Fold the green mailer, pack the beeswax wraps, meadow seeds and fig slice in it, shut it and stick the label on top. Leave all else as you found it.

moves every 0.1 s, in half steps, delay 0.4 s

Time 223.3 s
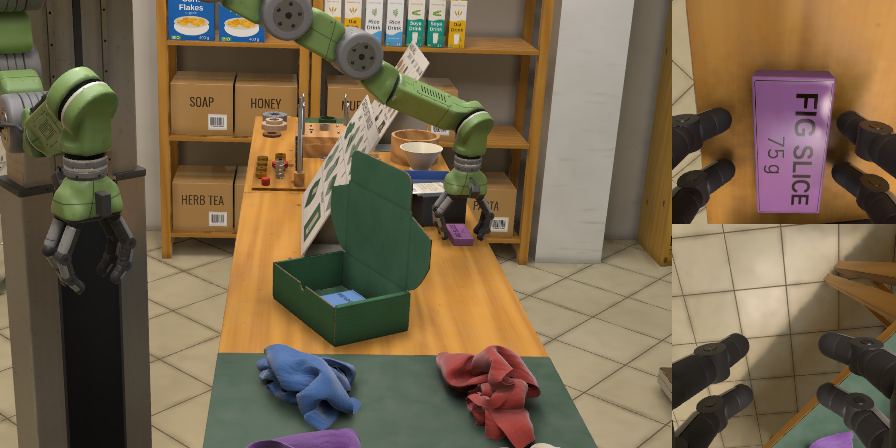C519 R417639585500600500573500568042t519471647i518529646m482529646r482471647e380599649 L577686779499600505400499491060t518537646i518462647m482462646r482538646e513585759

Lt500475489i500537483m500536484r500464484
Lt500468485i500545476m500544477r500456477
Li500544477m500543478r500457478
Lt500470487
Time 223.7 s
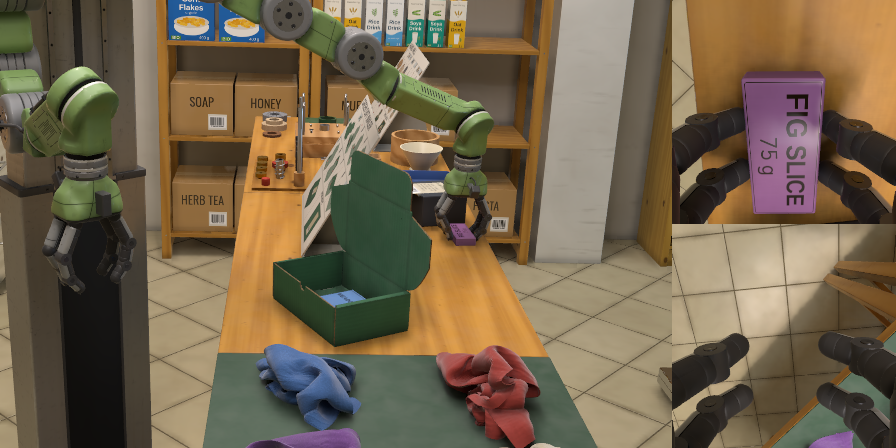C519 R417639585500600500573500568042t519471647i518529646m482529646r482471647e380599649 L577686779499600505400499491041t518528647i518471647m482472647r482529647e513585759

Lr500458479
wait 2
L498478501e471550490
L498460501e455572485
L493444498e459560487
L494420499e472532491
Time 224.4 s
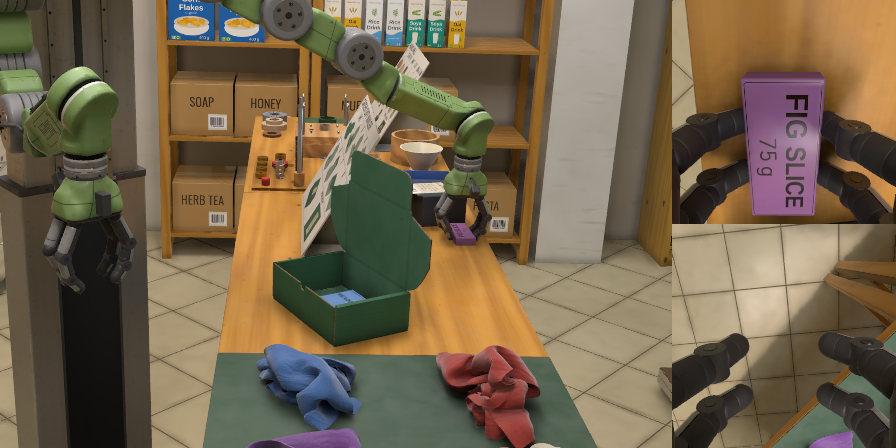C519 R417639585500600500573500568042t519471647i518529646m482529646r482471647e380599649 L578686779499600505400499491038t518526646i518472646m482473646r482527646e513585759

L495402497
L496392485503502500500
L494392471504506502500
L494396458504508502500
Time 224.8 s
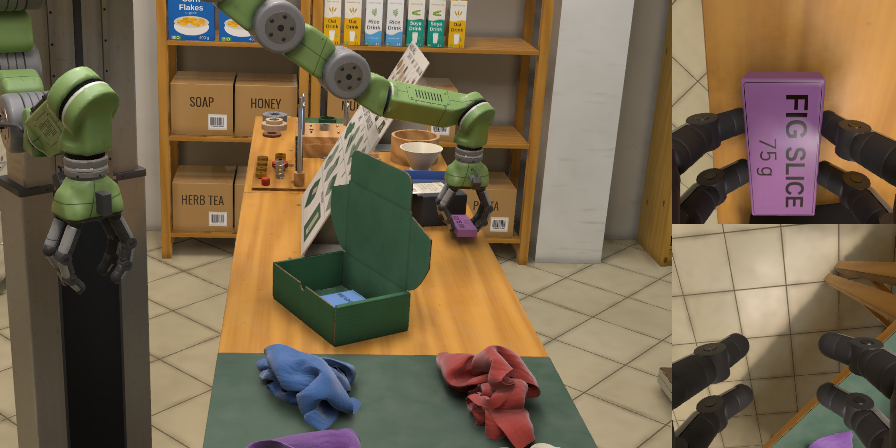C519 R417639585500600500573500568042t519471647i518529646m482529646r482471647e380599649 L578679779499600505400500491038t518526646i518472646m482473646r482527646e506596757

L494398448506510501500
L493402441507510502500
L492404437507510502500
L491404435507512502500
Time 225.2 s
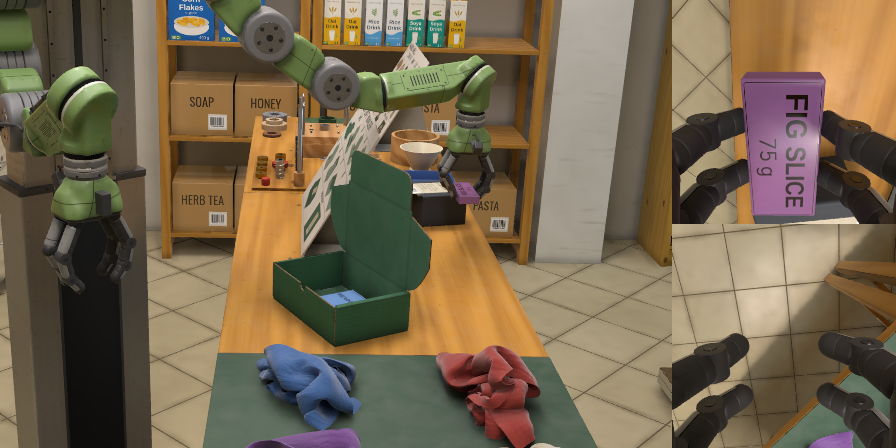C519 R417639585500600500573500568042t519471647i518529646m482529646r482471647e380599649 L577656775500600507400501494038t518526646i518472646m482473646r482527646e502600753

L491408432507514502500
L489414426508518501500
L487422418508522501500
L484432410507526502500
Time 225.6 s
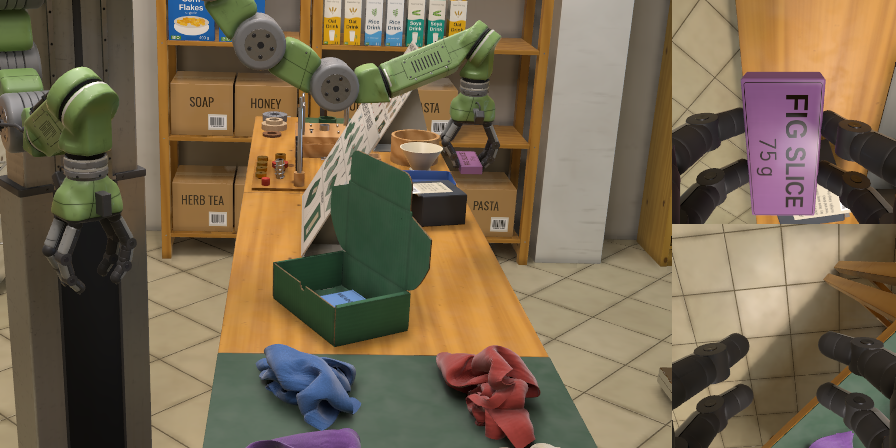C519 R417639585500600500573500568042t519471647i518529646m482529646r482471647e380599649 L576636763501599512400501501038t518526646i518472646m482473646r482527646e502597746

L481442404506532501500
L478454400507534499500
L476462398506536498500
L476468398504538499500
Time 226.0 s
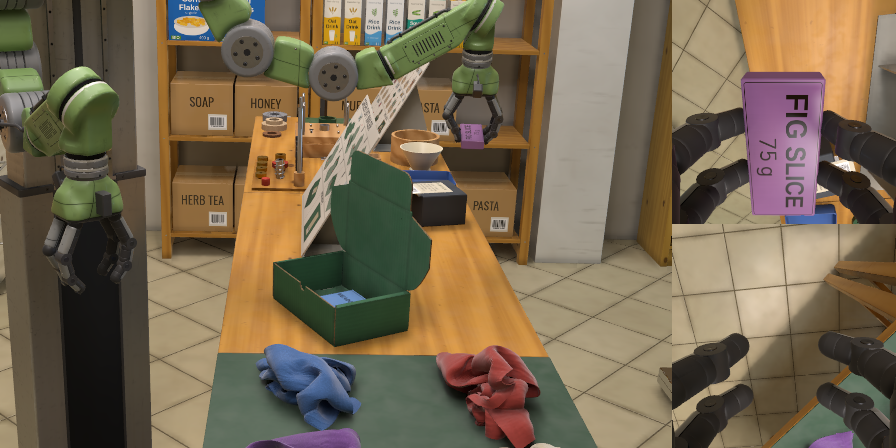C519 R417639585500600500573500568042t519471647i518529646m482529646r482471647e380599649 L575621750503599517401501513038t518526646i518472646m482473646r482527646e502590739

L476470398504540499500
L474472398504540499500
L468476400504538499500
L463480401503538497500
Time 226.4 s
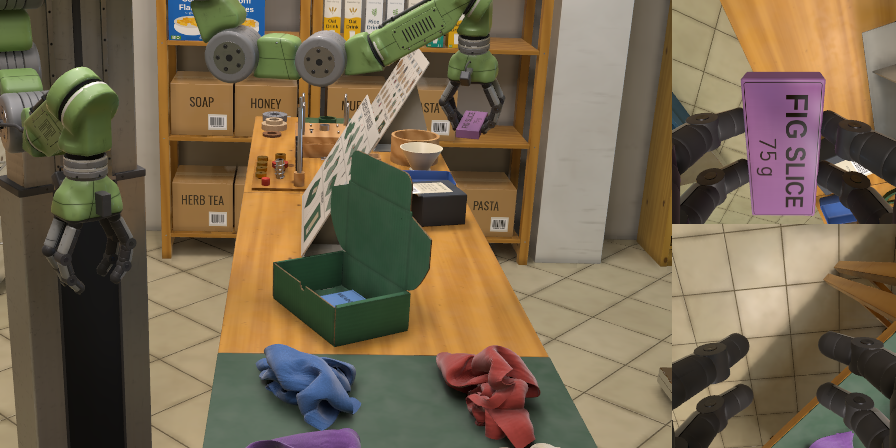C519 R417639585500600500573500568042t519471647i518529646m482529646r482471647e380599649 L570610726510597520408501539038t518526646i518472646m482473646r482527646e495582727

L458486400502538499500
L450488401500538497500
L447492404500538497500
L446494405500538497500
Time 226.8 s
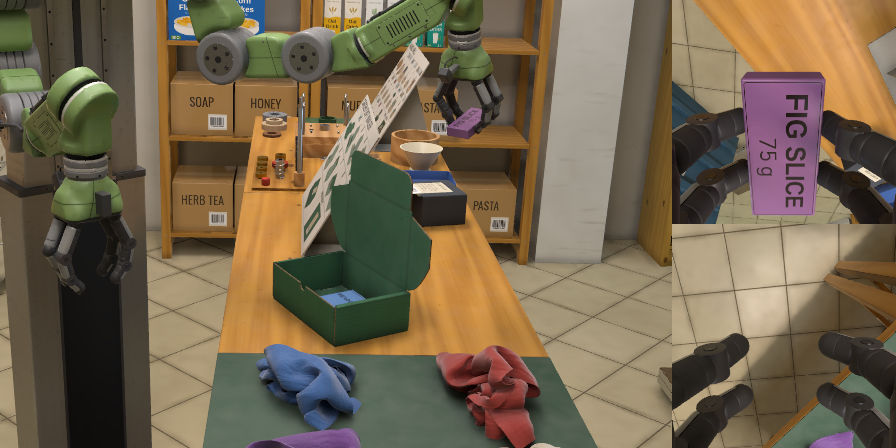C519 R417639585500600500573500568042t519471647i518529646m482529646r482471647e380599649 L566606707516597520421500561038t518526646i518472646m482473646r482527646e491580720

L446496405502538499500
L445496408502538499500
L442498413502538499500
L436498418500540497500
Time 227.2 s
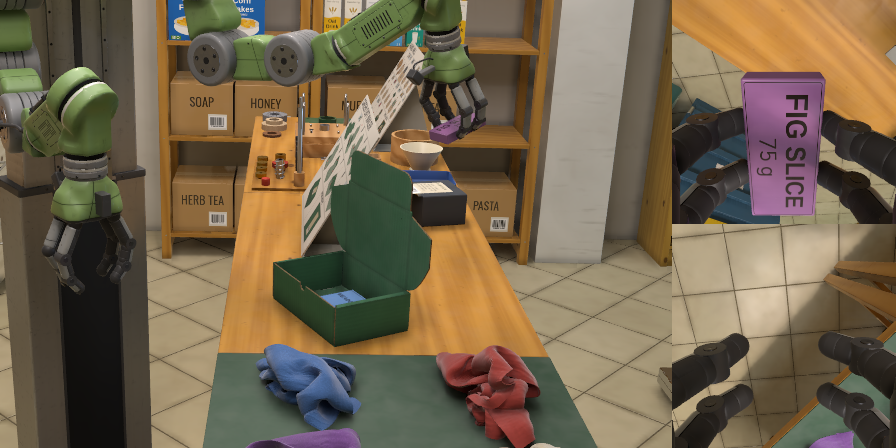C519 R417639585500600500573500568042t519471647i518529646m482529646r482471647e380599649 L555604684524596516444501583038t518526646i518472646m482473646r482527646e483581710

L432498426499540498500
L427498436500538500500
L424498441498538501500
L423498444498538501500
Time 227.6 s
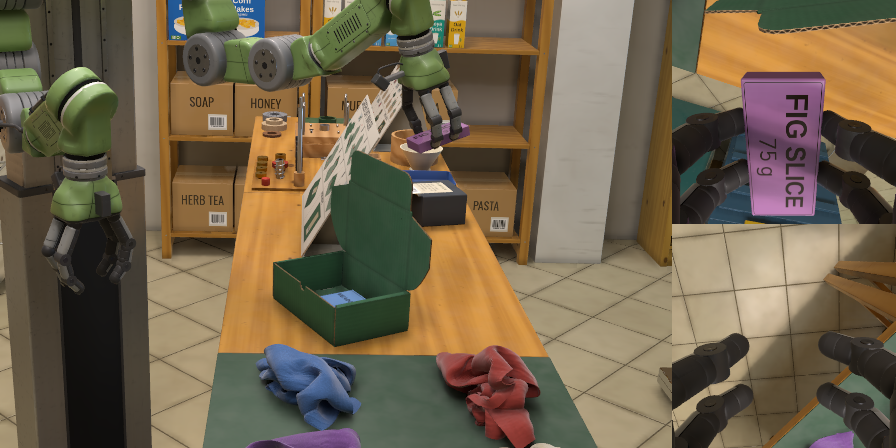C519 R417639585500600500573500568042t519471647i518529646m482529646r482471647e380599649 L545603667528595511465500594038t518526646i518472646m482473646r482527646e478582705

L432500452498534501500
L460500473500520500500
hold
hold
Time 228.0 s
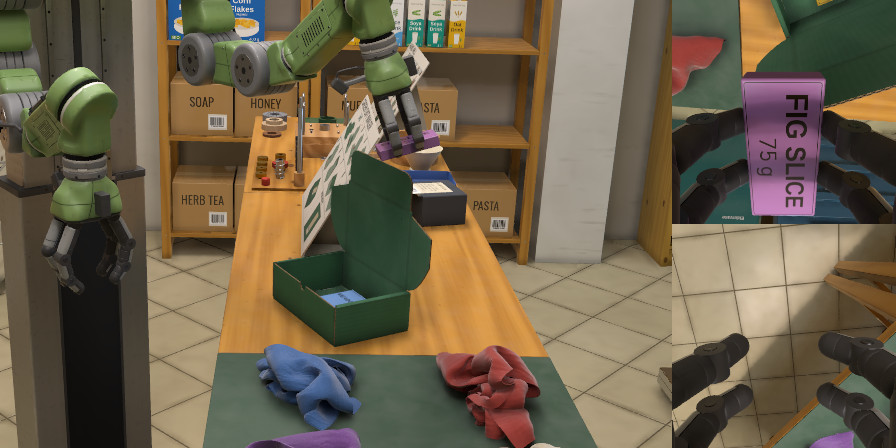C519 R417639585500600500573500568042t519471647i518529646m482529646r482471647e380599649 L531603652531595502493500600038t518526646i518472646m482473646r482527646e470584702

hold
L500498503
hold
B501497505
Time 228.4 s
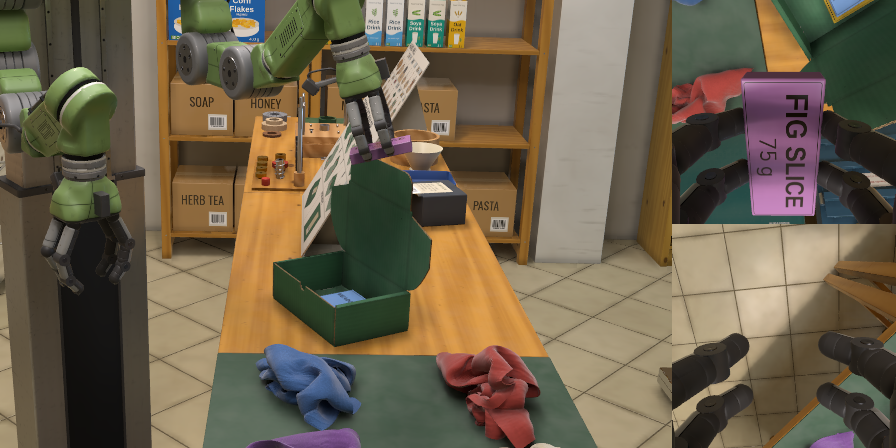C519 R417639585500600500573500568042t519471647i518529646m482529646r482471647e380599649 L521603645531595497509500600038t518526646i518472646m482473646r482527646e466585701

B501492512
B502486520
B504481527
B505476535
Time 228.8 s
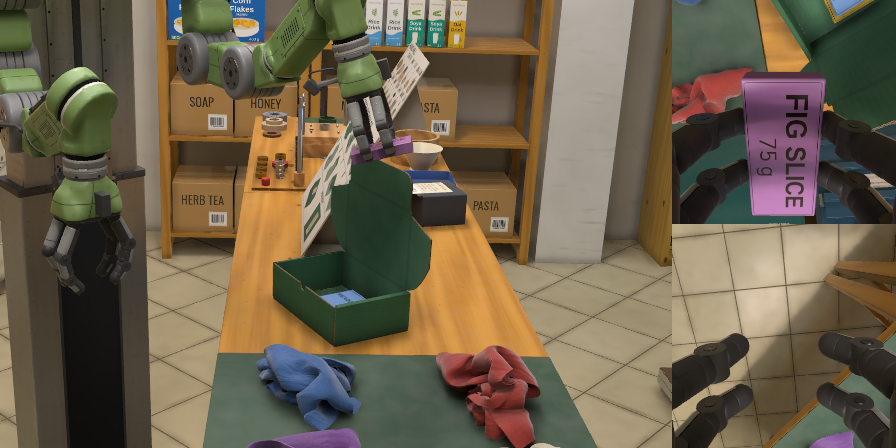C519 R417639585500600500573500568042t519471647i518529646m482529646r482471647e380599649 L522604645531595497509500600038t518526646i518472646m482473646r482527646e466585701

B506472543
B507467549
B508463555
B509459561
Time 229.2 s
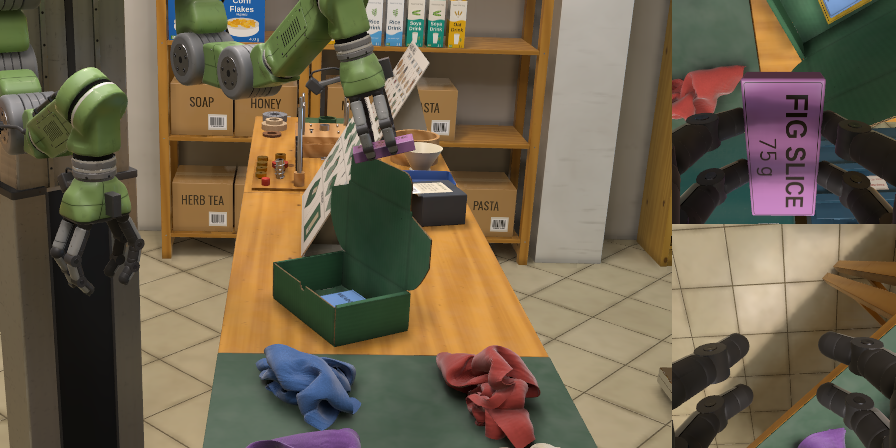C519 R421639583500600500569500572042t519471647i518529646m482529646r482471647e381599645 L523604648531595499504500600038t518526646i518472646m482473646r482527646e464585701

B510456567
B512453572
B512450576
B513448579
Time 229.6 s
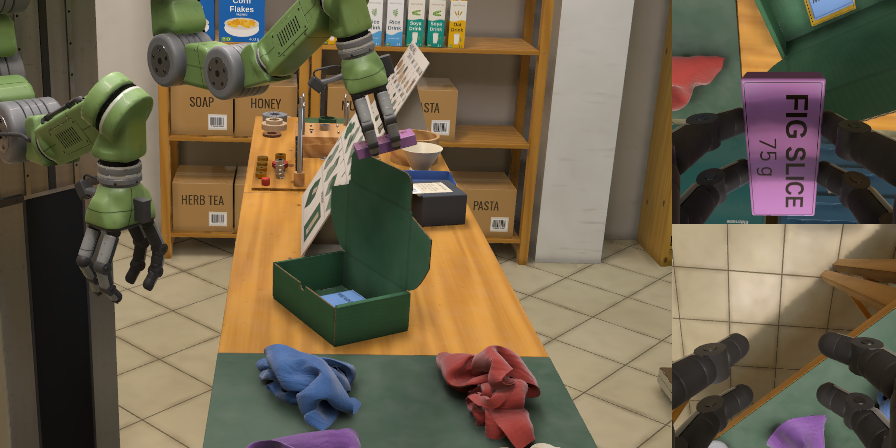C519 R434639577500600500557500582042t519471647i518529646m482529646r482471647e385599629 L524604657531595504488500599038t518526646i518472646m482473646r482527646e456585700

B514446582
B514444585
B514443587
B514443587
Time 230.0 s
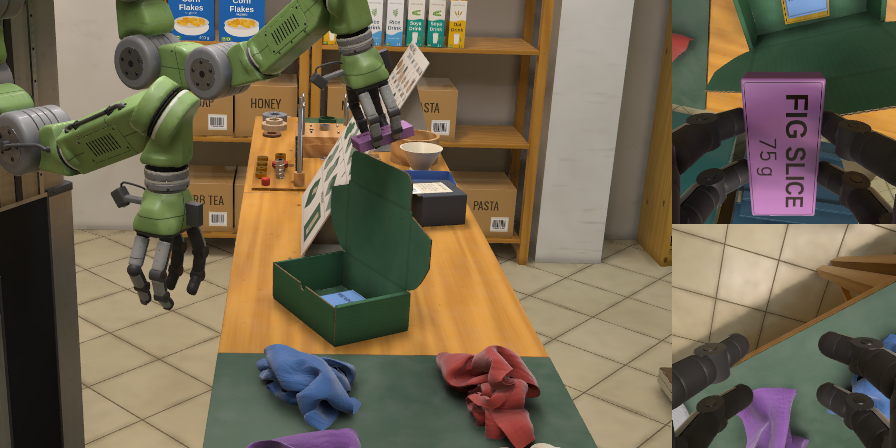C519 R450639573500600500541500591042t519471647i518529646m482529646r482471647e391599617 L523603668530595509470500595038t518526646i518472646m482473646r482527646e450585698

B515443587
B515443586
B514444585
B513446583
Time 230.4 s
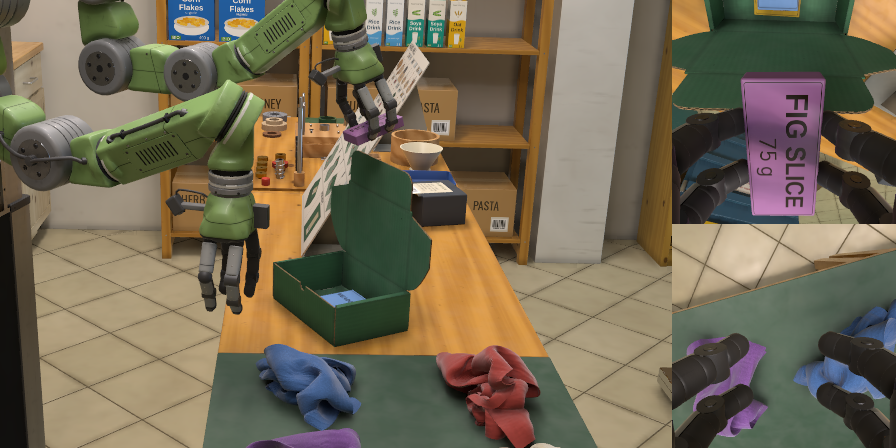C519 R474639572500600500514500599042t519471647i518529646m482529646r482471647e408599597 L518603684526595517445500583038t518526646i518472646m482473646r482527646e439585692

B513447581
B513449577
B512452572
B511455568
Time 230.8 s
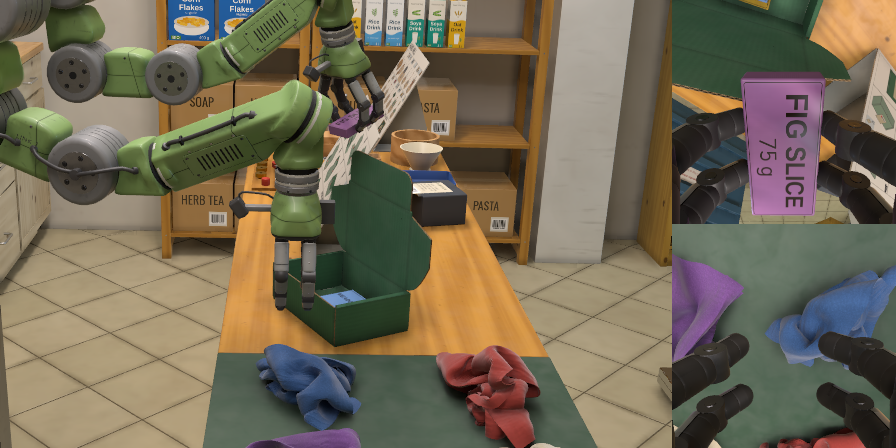C519 R493639576500600500493500600042t519471647i518529646m482529646r482471647e420599588 L512603695522595522428500569038t518526646i518472646m482473646r482527646e433585687

B509458563
B508462558
B507466551
Li500544476r500459480 B507471544
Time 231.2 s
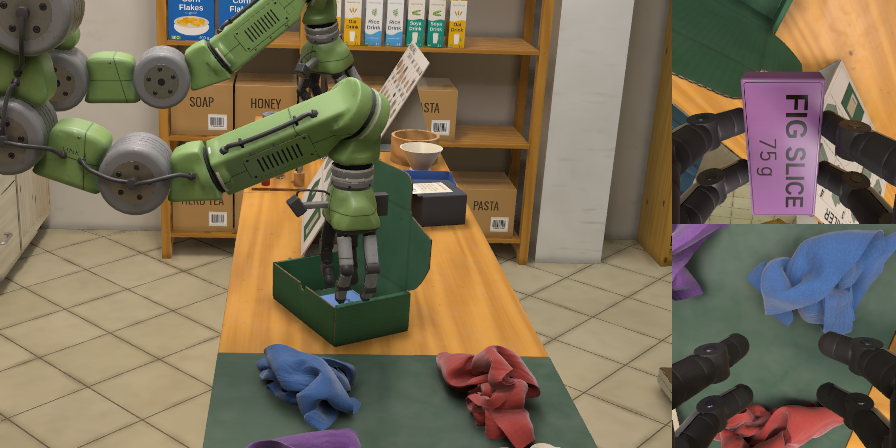C519 R511639585500600500470500595042t519471647i518529646m482529646r482471647e438599580 L503603705516595527414500551038t518526646i518472646m482473646r482527646e428585680

B505475537
B504480530
B503485523
B502490515
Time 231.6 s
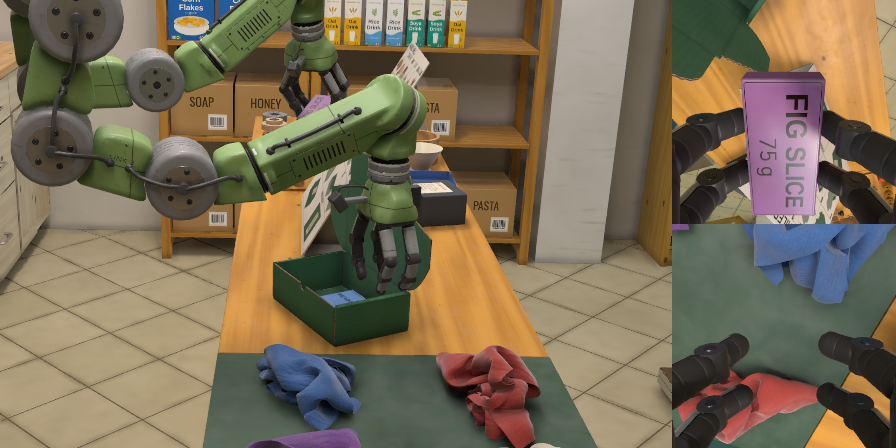C519 R523639594500600500454500589042t519471647i518529646m482529646r482471647e452599576 L494603711511595529407500536038t518526646i518472646m482473646r482527646e425585673

B501495507
hold
hold
hold
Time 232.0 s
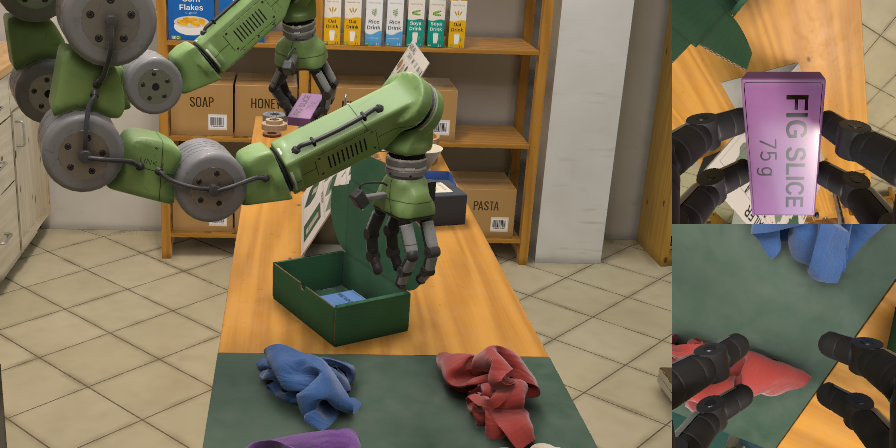C519 R529639600500600500446500584042t519471647i518529646m482529646r482471647e459599576 L490603713508595530404500527038t518526646i518472646m482473646r482527646e424585669

hold
hold
hold
R499506498e503508500 L497506497e503508500
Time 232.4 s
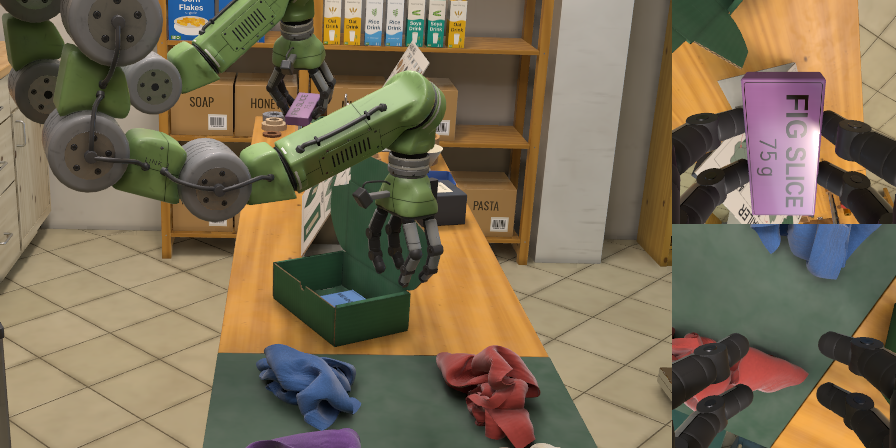C519 R530639601500600500445500584042t519471647i518529646m482529646r482471647e460599575 L489603714508595530403500526038t518526646i518472646m482473646r482527646e424585669

R497520500e503522500 L497520500e503522500
R497538500e501538502 L497538500e501538502
R497548500e501548502 L497548500e501548502
R497552500e501552502 L497552500e501554502
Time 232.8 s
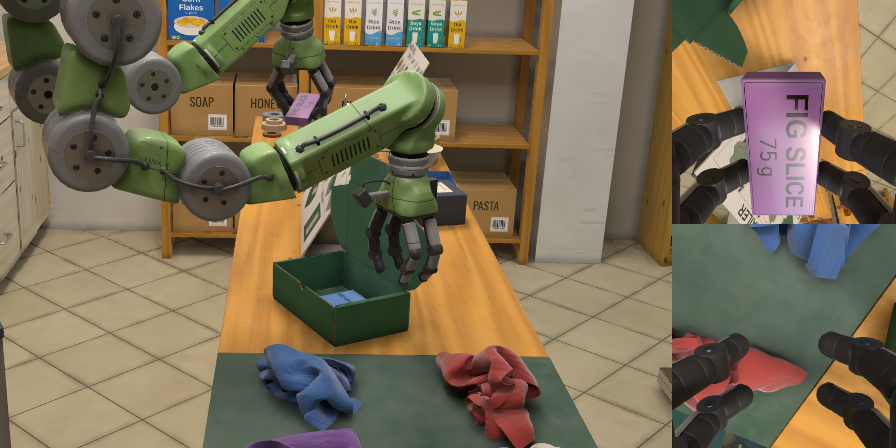C519 R530639601500600500445500584042t519471647i518529646m482529646r482471647e460599576 L489604714508595530403500526038t518526646i518472646m482473646r482527646e424585669

R497546500e501548502 L497546500e501548502
R499536498e503540500 L497536500e504538502
R499518498e504524502 L496518498e504522502
hold
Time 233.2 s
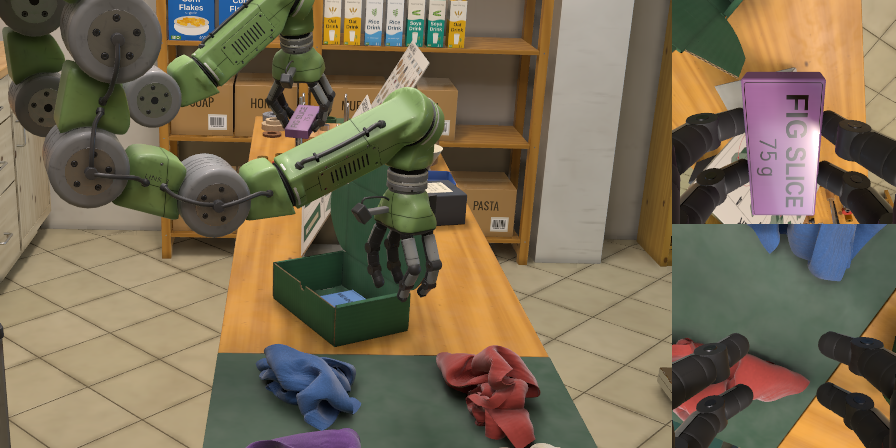C519 R530648601500600500445500584042t519471647i518529646m482529646r482471647e460609575 L489612714508595530403500526038t518526646i518472646m482473646r482527646e424595669

hold
hold
hold
Re503502500 L501522466497514503500e489506486
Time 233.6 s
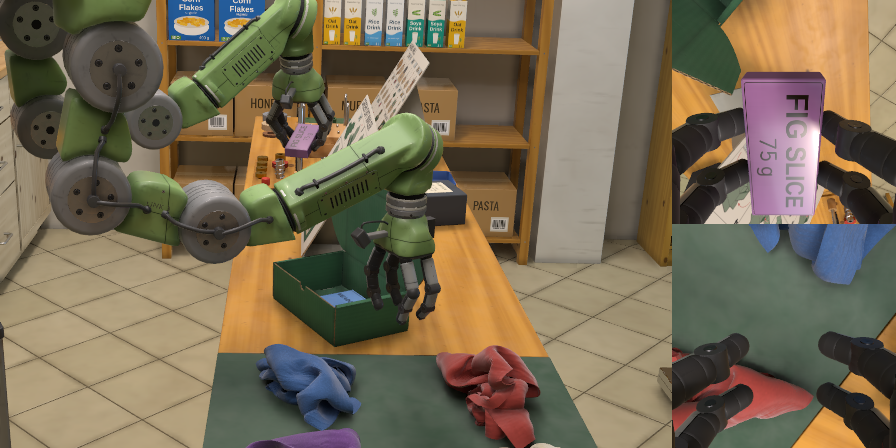C519 R530654601500600500445500584042t519471647i518529646m482529646r482471647e461614575 L489619714508595530403500526038t518526646i518472646m482473646r482527646e424600669

L503546433492530506500
L503558418491536508500
L503556418491536508500
L503558418488536507500
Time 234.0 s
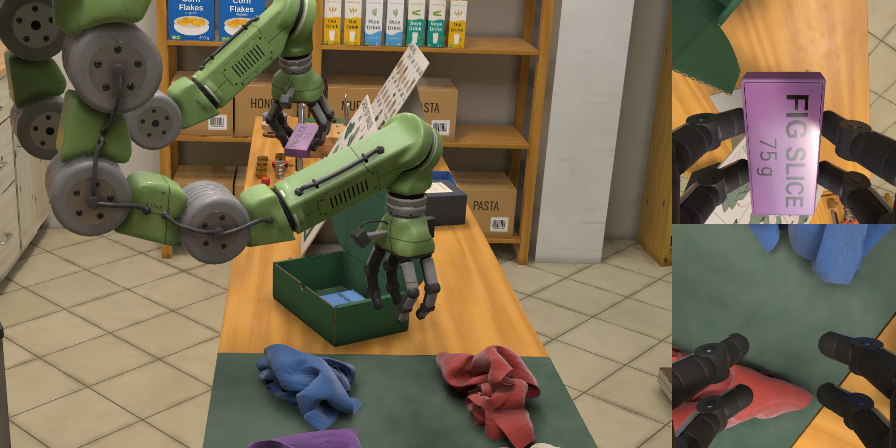C519 R530654601500600500445500584042t519471647i518529646m482529646r482471647e461614576 L489619714508595530403500526038t518526646i518472646m482473646r482527646e424600669

L502558421488536507500
L502558421488536507500
L504556419491536508500
L504556419491536508500
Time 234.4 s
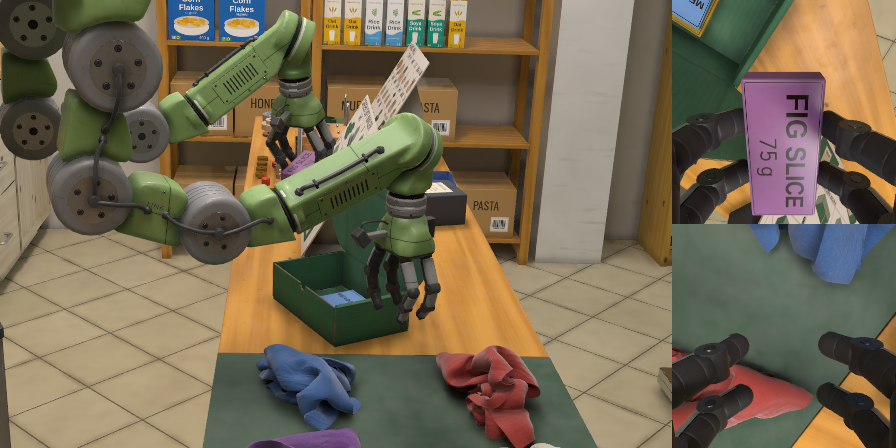C519 R530654601500600500445500584042t519471647i518529646m482529646r482471647e461614576 L490631696509597521414497550038t518526646i518472646m482473646r482527646e419607662

L502556421488536507500
L502556421488536507500
L503552425489534506500
L501532453494522502500
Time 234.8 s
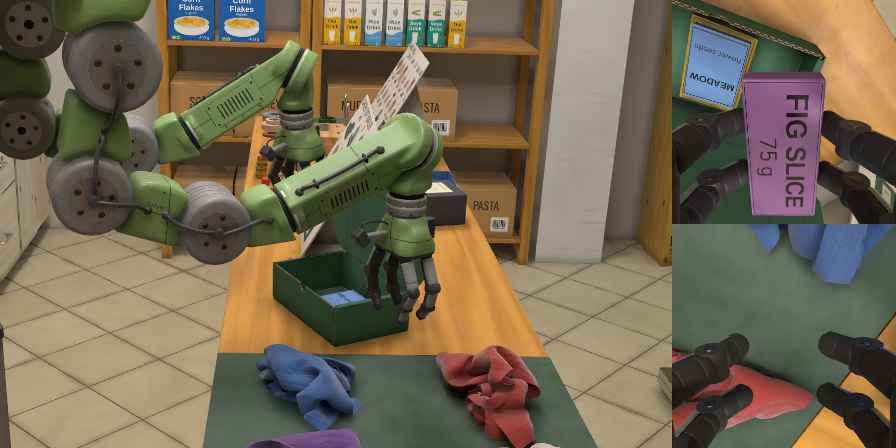C519 R530654601500600500445500584042t519471647i518529646m482529646r482471647e461614576 L491642682508599513428497569038t518526646i518472646m482473646r482527646e417612658

L499510483
hold
R496498501
hold
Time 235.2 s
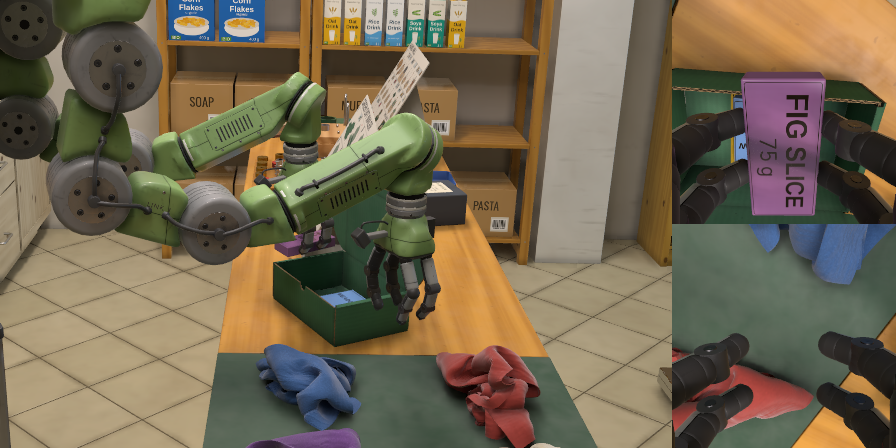C519 R530654601500600500445500584042t519471647i518529646m482529646r482471647e461614576 L492655663504600503450499587038t518526646i518472646m482473646r482527646e416617654

hold
L496498501
L494500502
Le493468501
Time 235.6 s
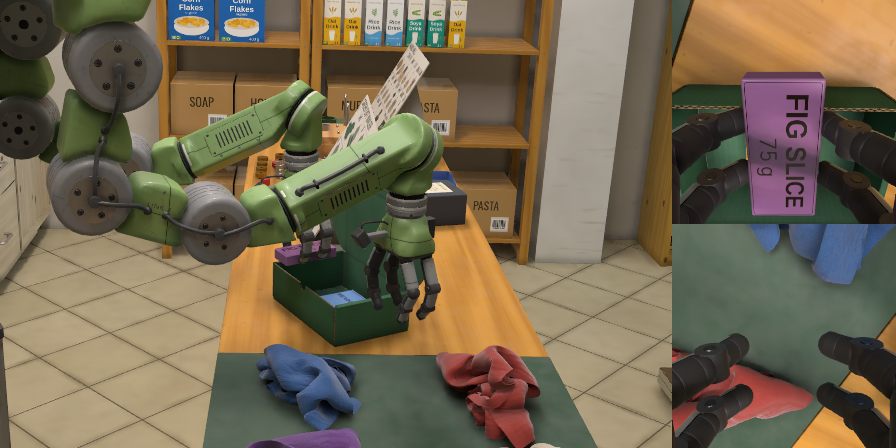C519 R530654601500600500445500584042t519471647i518529646m482529646r482471647e461614576 L492656662505600503451500587038t518526646i518472646m482473646r482527646e416617654

hold
hold
L528508516
L557518529
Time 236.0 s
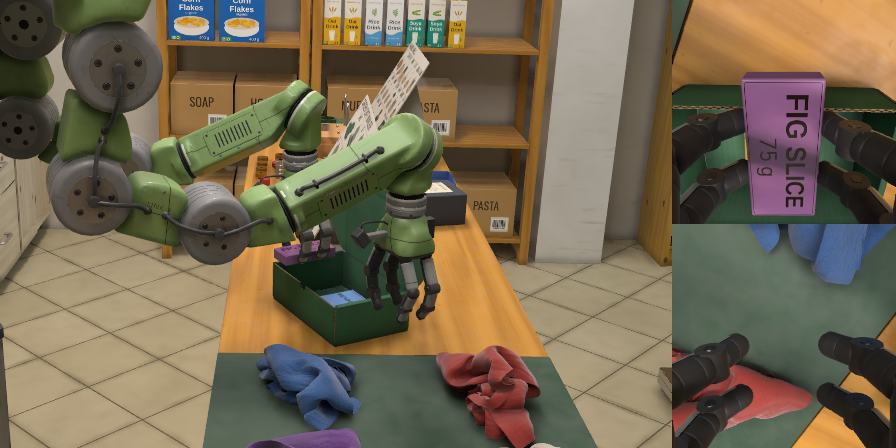C519 R530654601500600500445500584042t519471647i518529646m482529646r482471647e461614576 L492656663505600503451500587038t518526646i518472646m482473646r482527646e415618654

L570526536
L563534534
L540552524
L517566512
L501564504
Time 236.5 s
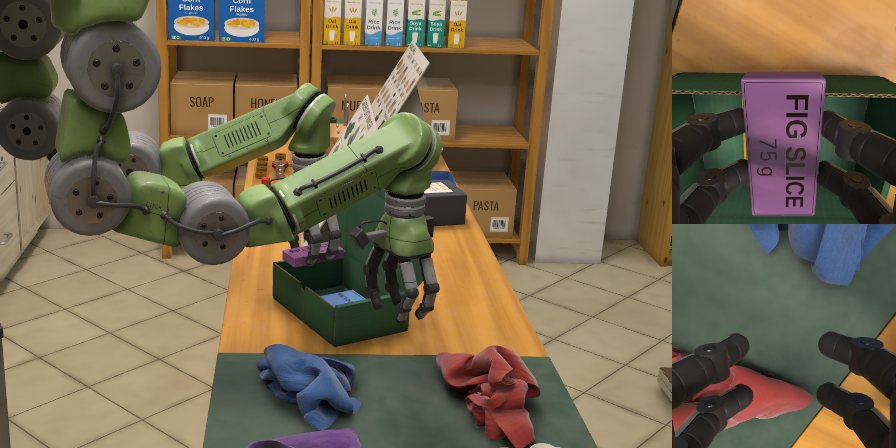C519 R530654601500600500445500584042t519471647i518529646m482529646r482471647e461614576 L499658666504600503451500587038t518526646i518472646m482473646r482527646e424617656

L498552501
L498540501
L498528501
L498514501
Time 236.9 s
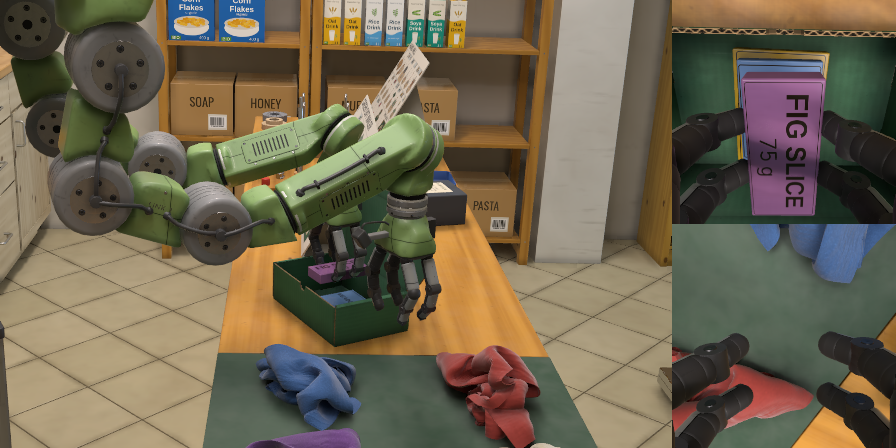C519 R530655601500600500445500584042t519471647i518529646m482529646r482471647e461614576 L507669670504600503451500587038t518526646i518472646m482473646r482527646e429618657

hold
hold
hold
Rt500494500i500505500m500505500r500495500 L497498500t500484495i500525491m500524492r500477493
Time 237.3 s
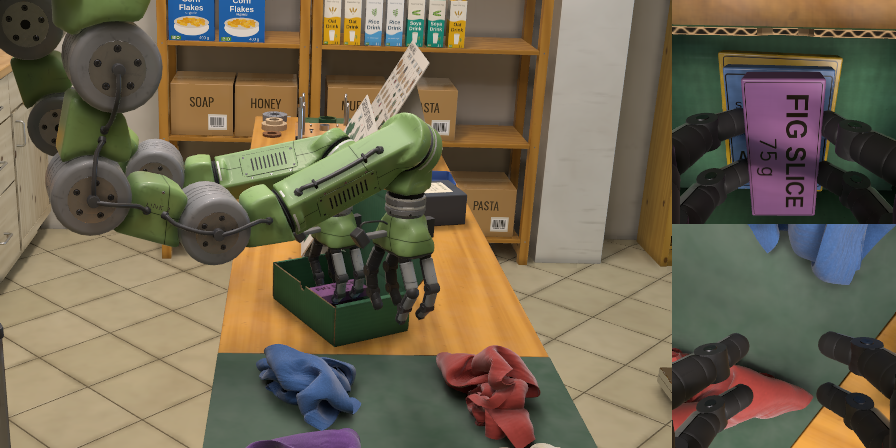C519 R530654601500600500445500584042t519471647i518529646m482529646r482471647e461614576 L507678671505600503451500587038t518526646i518472646m482473646r482527646e428622657

Lt499500500i500501500m500501500r500499500
Lt500501500i500499500m500499500r500501500
Lt500501500i500499500m500499500r500501500
Lt500501500i500499500m500499500r500501500
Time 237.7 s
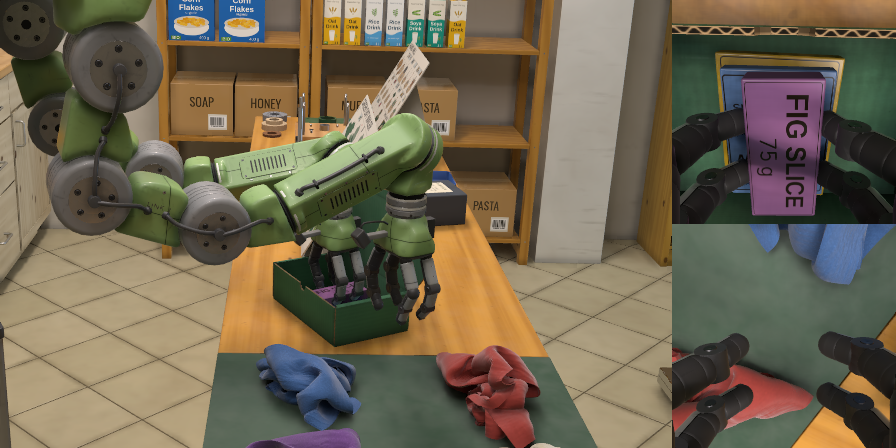C519 R530654601500600500445500584042t519471647i518529646m482529646r482471647e461614576 L507679671505600503451500587038t518526646i518472646m482473646r482527646e428622657

L497498500t500502500i500498500m500498500r500502500
Lt500507500i500493500m500493500r500507500
Lt501507500i500494500
hold
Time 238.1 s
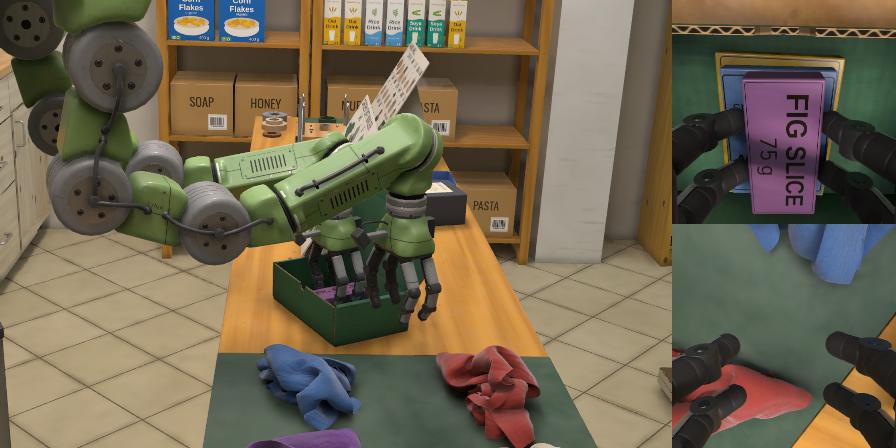C519 R530654601500600500445500584052t519466647i518534646m482534646r482466647e461614576 L507679671505600503451500587044t518529646i518470646m482470646r482530646e428622657

hold
hold
hold
hold
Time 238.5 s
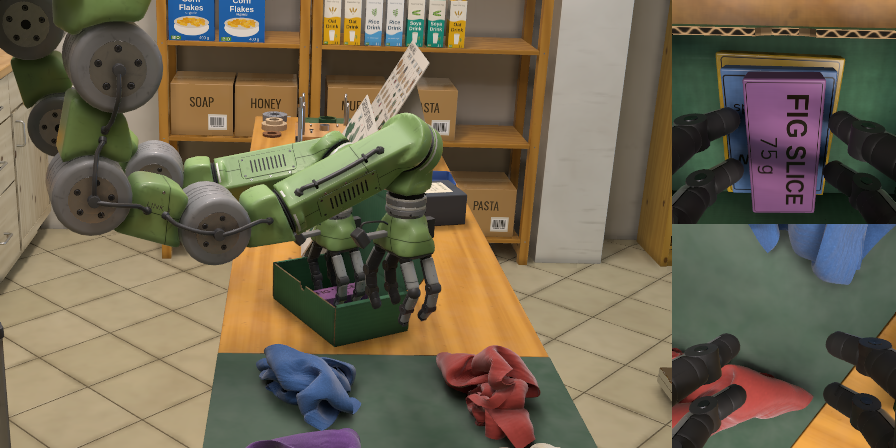C519 R530654601500600500445500584052t519466647i518534646m482534646r482466647e461614576 L507679671505600503451500587057t519536646i518464646m482464646r482536646e428622657

hold
L496476498
L493436498
L490406503500506500500
L483398514503516500500
R503496510506486498500 L480400529506528501500
R517492530517460496500 L477406542507540502500
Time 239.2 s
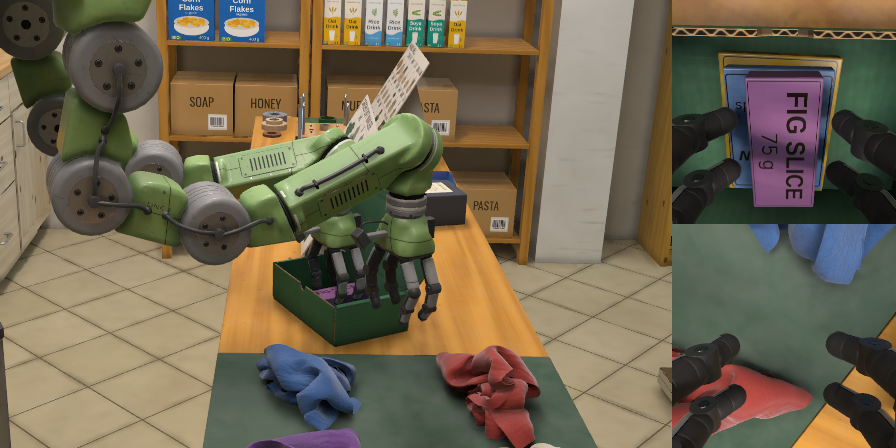C519 R530654601500600500445500584052t519466647i518534646m482534646r482466647e461614576 L507673670505600503451500587057t519537646i518463646m482464646r482537646e428620657

R528488544526440494500 L476410553510548502500
R532488549528434493500 L476414556510550502500
R532488549529432492500 L476414559511552501500
R532486549529432492500 L476416559511556501500
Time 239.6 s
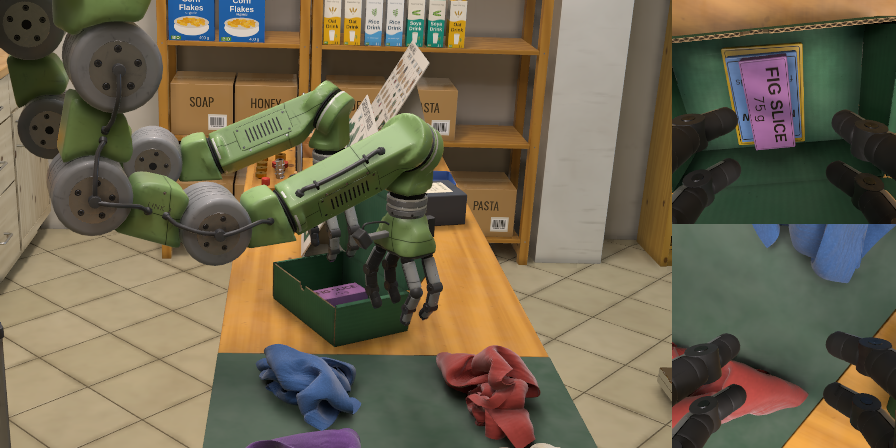C519 R531654602500600503439498579052t519466647i518534646m482534646r482466647e461615576 L504655674507600505464498593057t519537646i518463646m482464646r482537646e427616658

R532486549529432492500e527494504 L479424566513562500500e489442522
R532486549531434490500e553478508 L485436577514570501500e496466514
R535486549531434493500 L495456586516576500500
R536488551531432493500e539482507 L506478593516580500500e505472537
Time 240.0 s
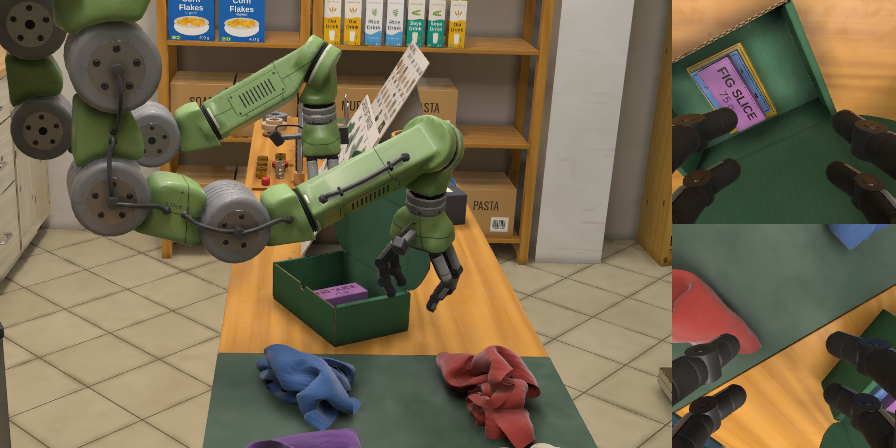C519 R539652614497597525407488535052t519466647i518534646m482534646r482466647e470613577 L499635688510599509506490599057t519537646i518463646m482464646r482537646e425603662

R534488552529432492500 L513490595517580499500e503470539
R534488552531432493500 L515496594517582499500
R526488541523448494500 L511496571513564497500
R510492518512474496500 L503498536507532497500
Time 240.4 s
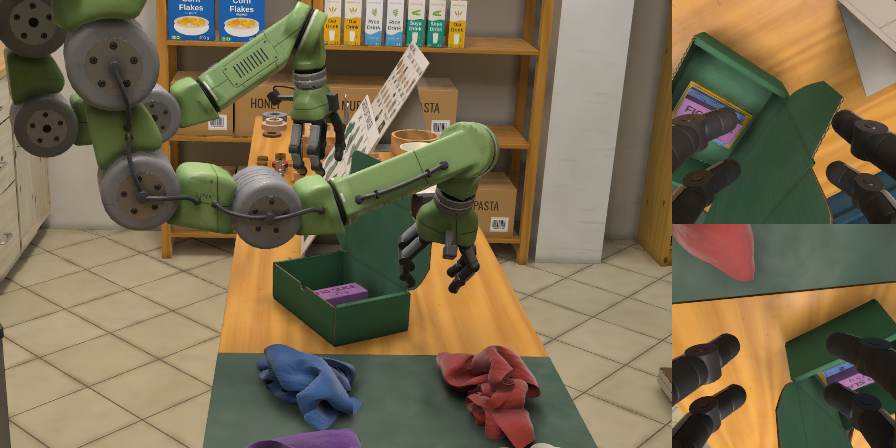C519 R546649625486590541401491485052t519466647i518534646m482534646r482466647e482608579 L499625705516598512556481581057t519537646i518463646m482464646r482537646e424596669

hold
R495496497 L493498495502500499500
R495498497502502499500
hold
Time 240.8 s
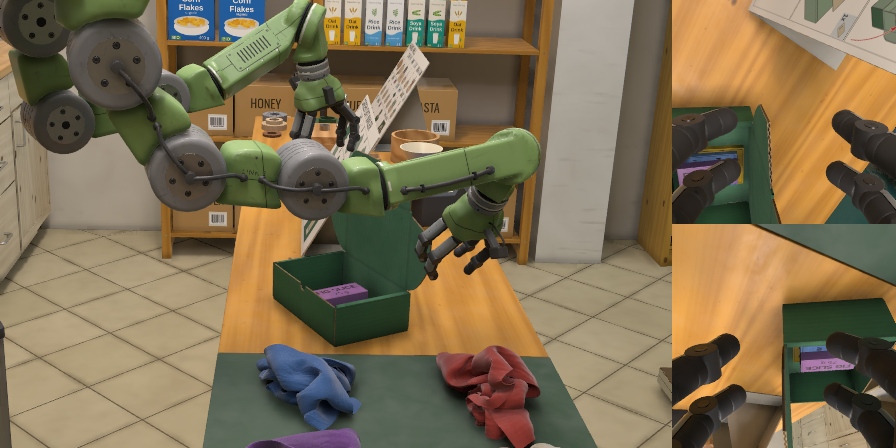C519 R551648633473584546413499451052t519466647i518534646m482534646r482466647e493600582 L502625719522597512584475549058t519537646i518463646m482464646r482537646e425592675

hold
L500500503
R498498501
R496496501
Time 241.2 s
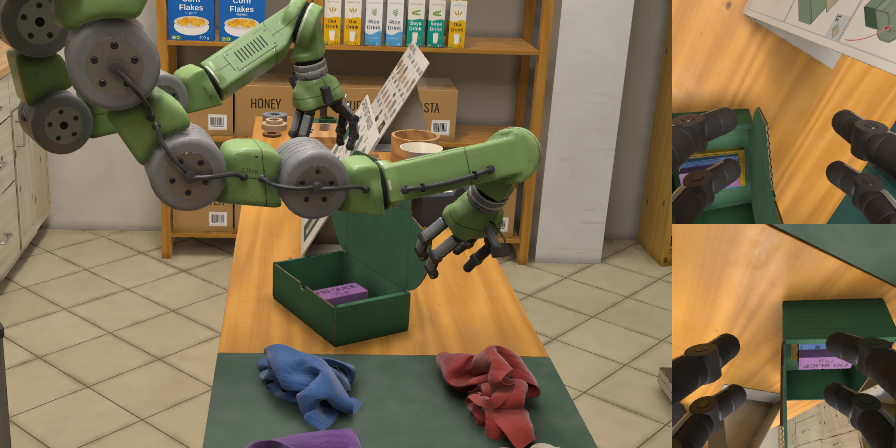C519 R551648633473584547413500451052t519466647i518534646m482534646r482466647e493599582 L502625719523597513584474548058t519537646i518463646m482464646r482537646e425593675

R496496501
hold
hold
hold
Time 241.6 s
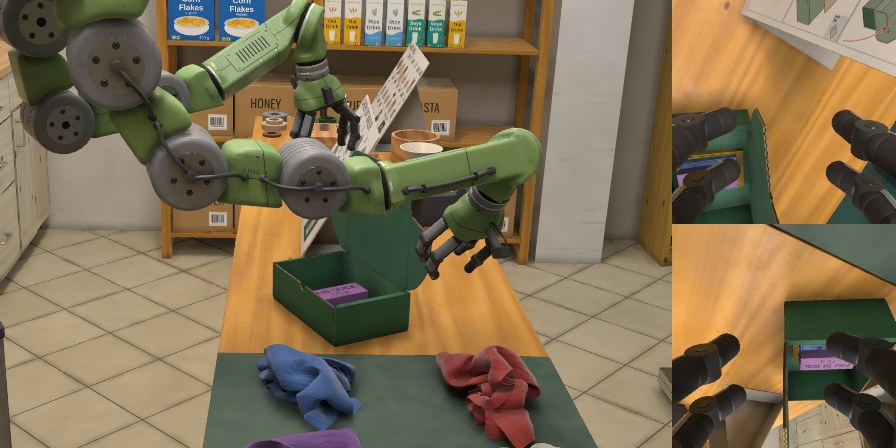C519 R551648633473584547413500451052t519466647i518534646m482534646r482466647e493599582 L502625720523597513584474548058t519537646i518463646m482464646r482537646e425593675

L516500469t500498500i500503500m500503500r500497500
L534498437t500492500i500508500m500508500r500492500
L542498422t500497500i500505500m500505500r500495500
L542498422t500486497i500520495m500520495r500480495
